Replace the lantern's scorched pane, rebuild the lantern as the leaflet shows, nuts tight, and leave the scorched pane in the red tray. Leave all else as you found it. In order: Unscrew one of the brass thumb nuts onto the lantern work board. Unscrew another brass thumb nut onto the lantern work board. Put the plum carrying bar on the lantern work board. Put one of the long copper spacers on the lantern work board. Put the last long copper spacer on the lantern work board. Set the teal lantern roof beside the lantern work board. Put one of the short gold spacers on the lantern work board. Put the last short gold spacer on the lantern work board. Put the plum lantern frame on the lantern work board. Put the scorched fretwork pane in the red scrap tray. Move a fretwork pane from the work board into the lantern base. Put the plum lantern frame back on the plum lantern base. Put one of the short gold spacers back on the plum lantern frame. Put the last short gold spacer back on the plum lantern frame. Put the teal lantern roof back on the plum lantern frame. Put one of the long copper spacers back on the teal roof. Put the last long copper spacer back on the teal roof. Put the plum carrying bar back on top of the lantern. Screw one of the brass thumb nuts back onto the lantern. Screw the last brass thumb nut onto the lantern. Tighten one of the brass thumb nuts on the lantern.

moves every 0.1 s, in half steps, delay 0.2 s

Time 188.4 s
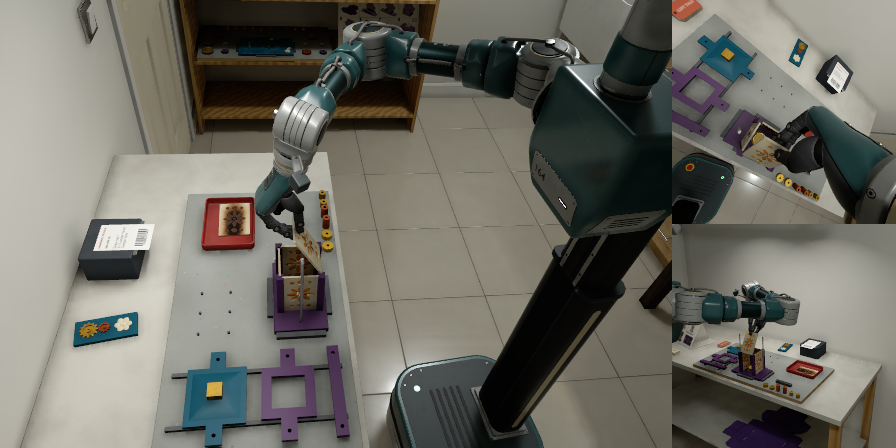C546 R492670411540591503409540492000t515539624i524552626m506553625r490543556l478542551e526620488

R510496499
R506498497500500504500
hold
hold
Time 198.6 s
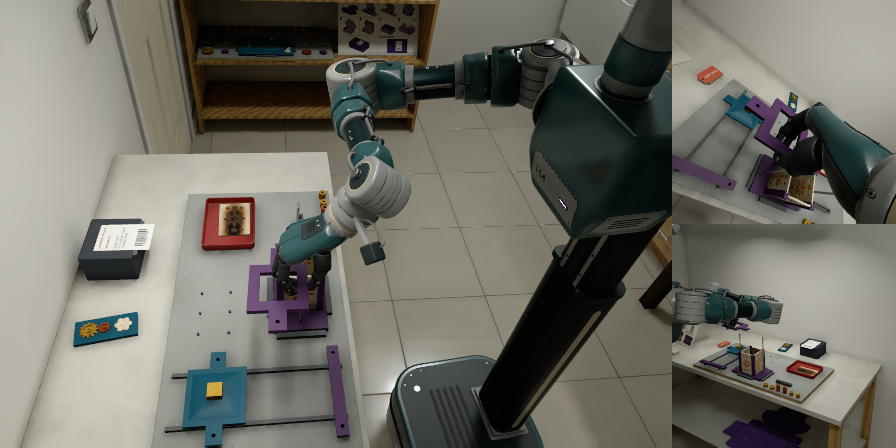C546 R497664382500600499400500491013t515534624i524562625m507562625r490543556l478541551e520625468

R529492610
R536510605502498500500
R534526583
R525534554e540504560
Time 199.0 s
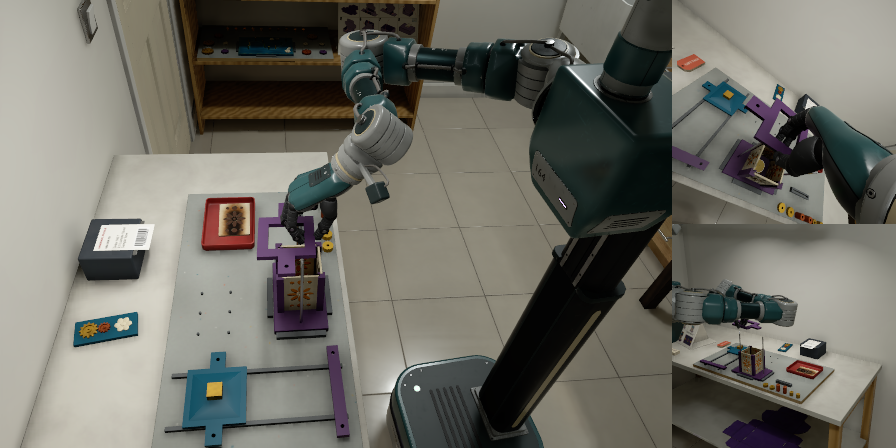C546 R501661405499600499400499490013t515534624i524562625m507562625r490543556l478541551e528623490

R515530527
R507518507
hold
hold
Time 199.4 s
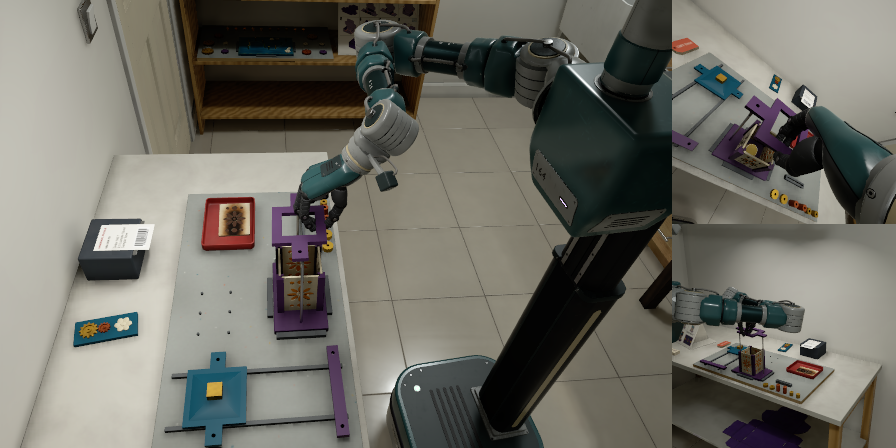C546 R504667413500600500401500490013t515534624i524562625m507562625r490543556l478541551e533624498

hold
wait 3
R504502498506498503500
R506506497511496507500m499489495
R508508497
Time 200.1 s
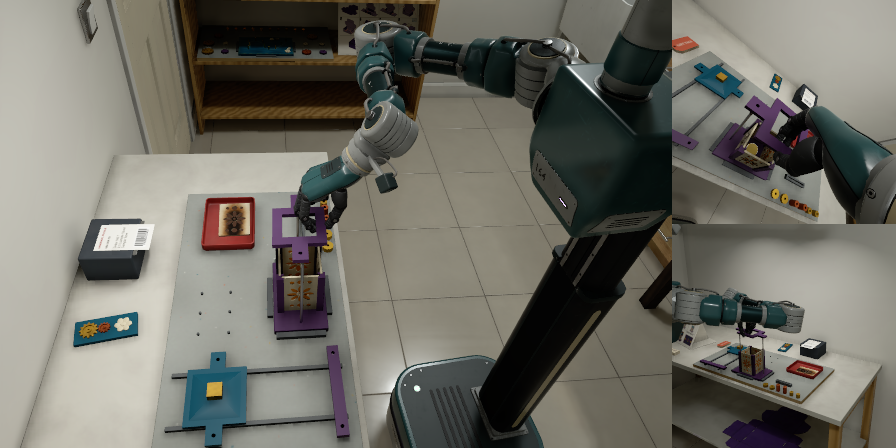C546 R504667413499600501401499489013t515534624i524562625m507562625r490543556l478541551e533624498

R506510499
R504508500
hold
hold
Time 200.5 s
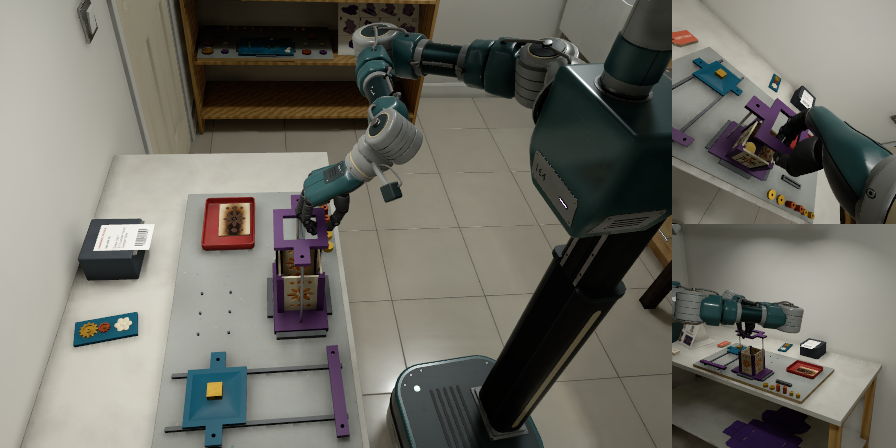C546 R505669413497600504401497488013t515534624i524562625m507562625r490543556l478541551e532625497

hold
R502514498500498502500
R504528498
R504538500
R502538498
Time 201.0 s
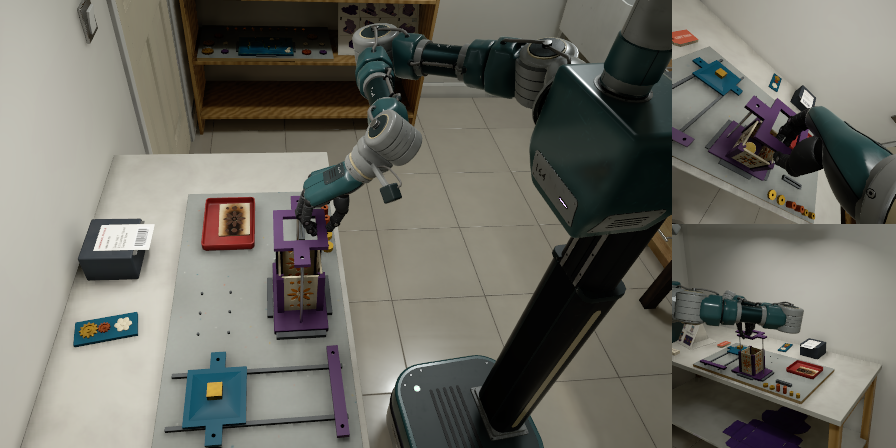C546 R505671413496600504401497487013t515534624i524562625m507562625r490543556l478541551e533627497

R502542498
R504542498
R504542500
R502540500e506512501
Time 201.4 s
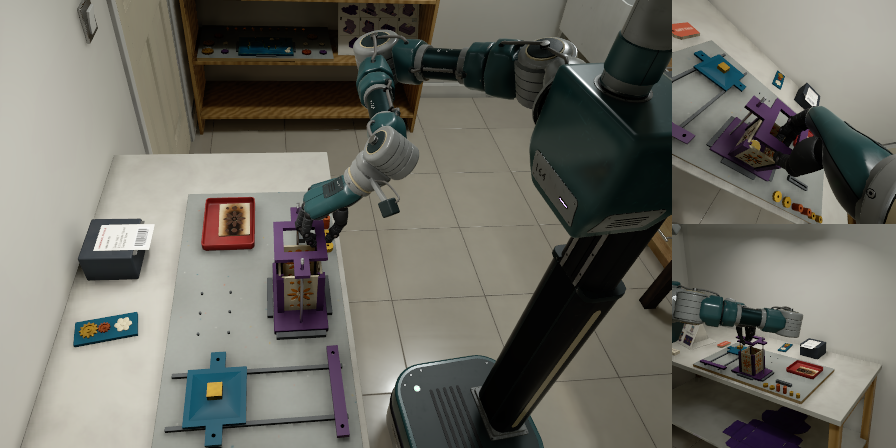C546 R505679413496600505401497487013t515534624i524562625m507562625r490543556l478541551e534631497

R502540500
R502534498
R504524498
R504514498
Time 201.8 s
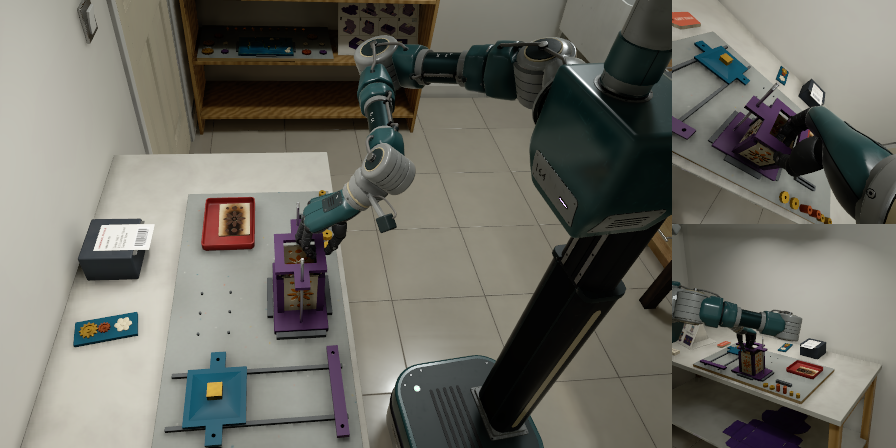C546 R505688413496600505401497487013t515534624i524562625m507562625r490543556l478541551e535634497

hold
hold
Rt501513496i499495499m499491496
Rt500504499i500498500m500497499
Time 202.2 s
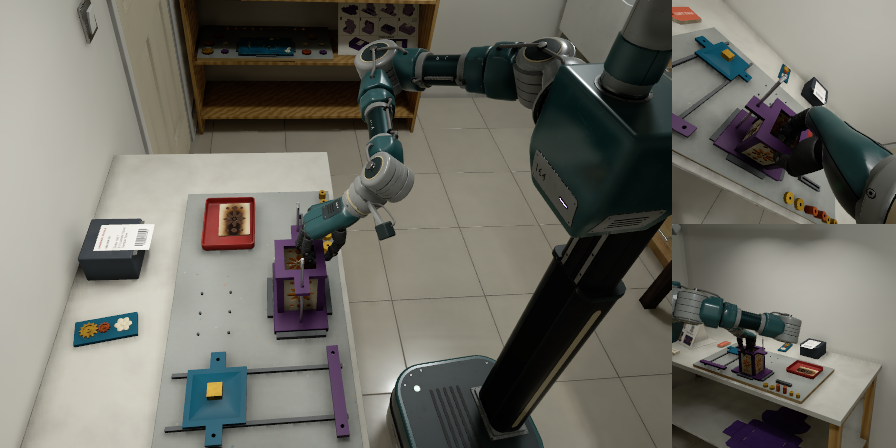C546 R505690413496600504401496487014t515533624i524563625m507562625r490543556l478541551e536635497

Rt500499500i500501500m500501500
Rt500499500i500501500m500501500
Rt500498500i500502500m500502500
Ri500502500m500502500
hold
Rt500498500r500499502l500499501
R502496498t500496500i500501500m500502500r500498504l500499503
R502486498t500496500r500499503l501498504
R502472500t500498500i499500500m499500500r500499506l501499505
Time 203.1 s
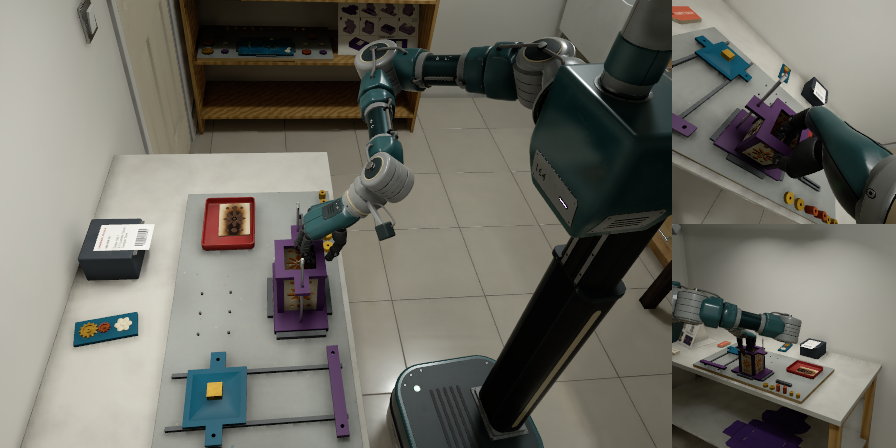C546 R505690413496600504401497487021t515530624i524566625m507566626r490542558l478541552e536635497

R505464510l500499503
R510464525r500500504l500500502
R519476550500502498500r500500502l500500502
R527490574r500500502e553466573
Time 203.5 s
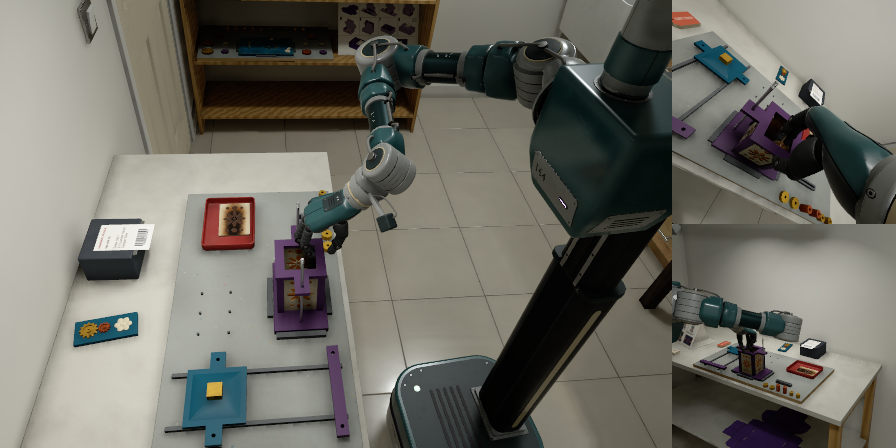C546 R505684415496600504401496487023t515527624i523566625m506566625r490541563l478539557e536632499

R529508592498502498500
R527518598l501500502
R522530598498500498500r500499501
R515534597498502498500
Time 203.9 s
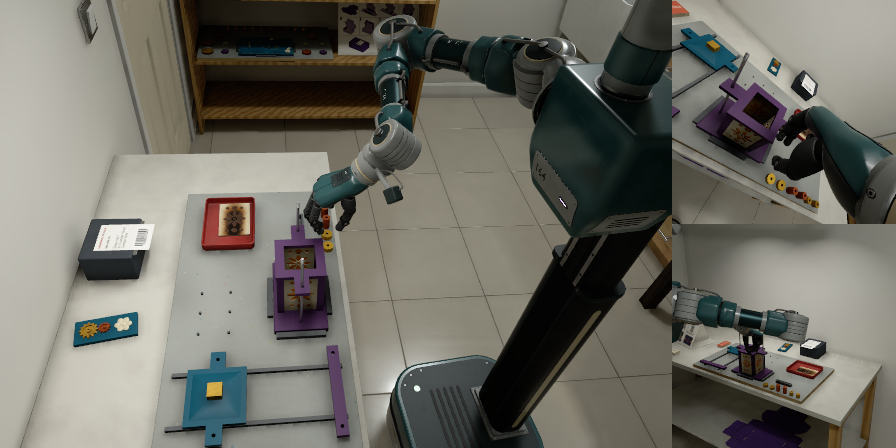C546 R510685432497600503401497488023t515527624i523566625m506566625r490541565l478539559e550626515

R511538595
R505540596498502498500
R499544597
R495546595
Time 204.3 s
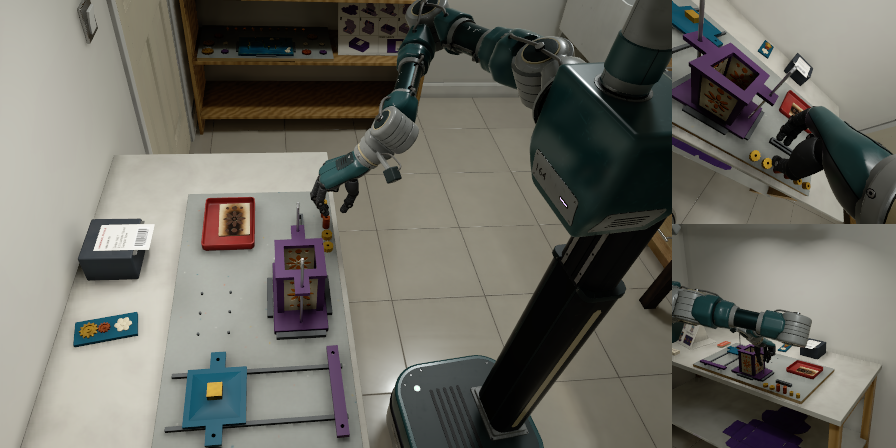C546 R512692452498600502401498489023t515527624i523566625m506566625r490540566l479539560e568619527

R491550591500502498500
R489552590498502498500
R486554584
R485554574
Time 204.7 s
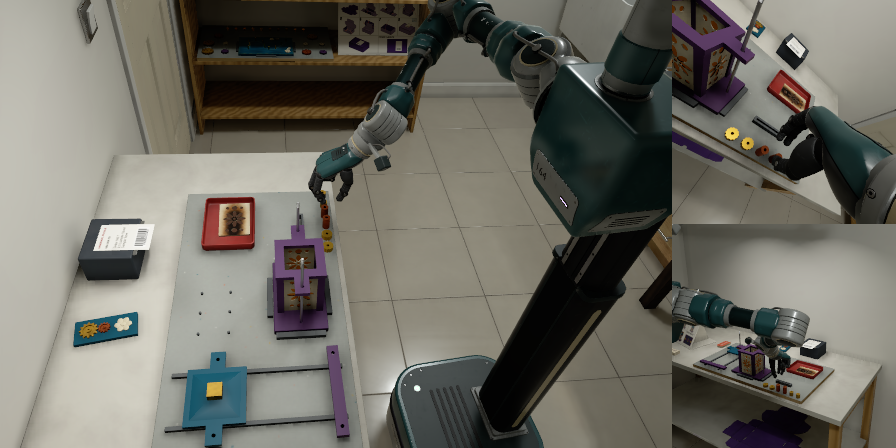C546 R510703471500600501400500490023t515527624i523566625m506566625r490540566l479539560e578613531

R489550551
R495540529
R499524510
R500510502
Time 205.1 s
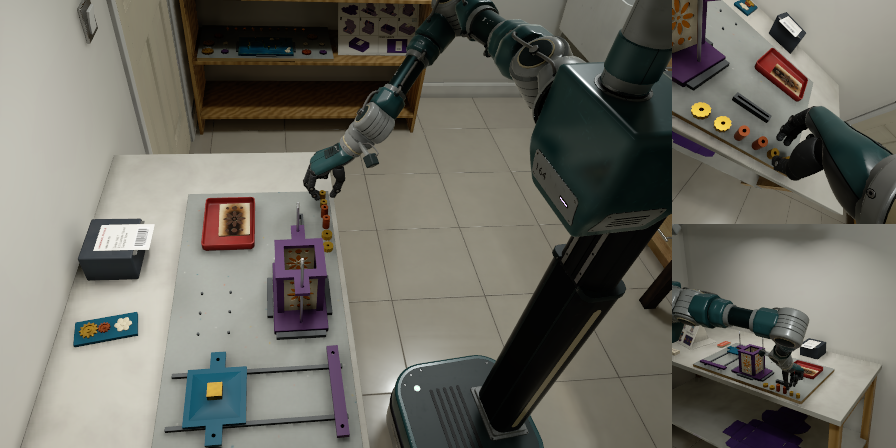C546 R507713483500600500400500490023t515527624i523566625m506566625r490540566l479539560e578614531

R502502498
hold
R502500498
hold
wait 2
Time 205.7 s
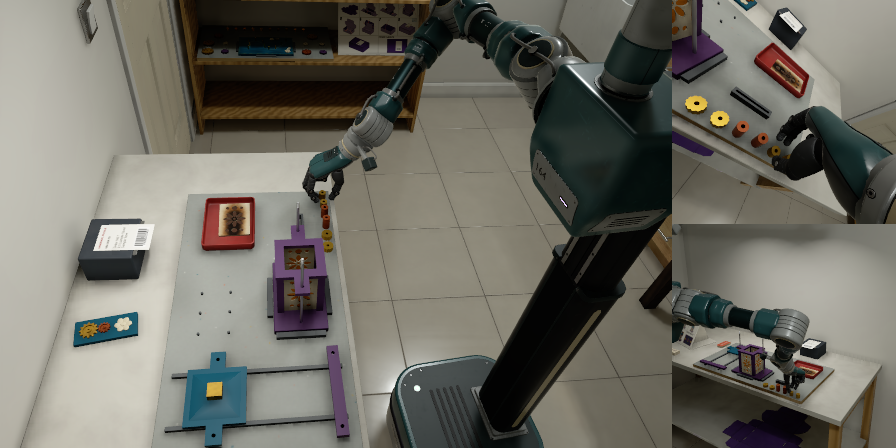C546 R507714483499600501400499490023t515527624i523566625m506566625r490540566l479539560e577615531

R504506500
R504514500
R504518498
R502516498t500503500i501498500m500497500
R504512498t500505500i501496500m500495500
